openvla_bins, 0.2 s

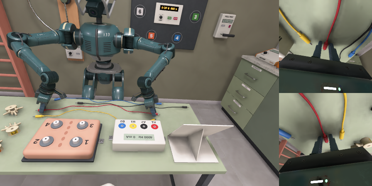R -539 88 801, -45 79 41, 21 54 -81, 23. L 87 117 857, 29 83 47, 14 -53 84, 23. Base. Camera 564, 9 -84 -53

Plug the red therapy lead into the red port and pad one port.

128 128 128 128 128 128 53 128 128 128 128 128 128 55 128 128 128
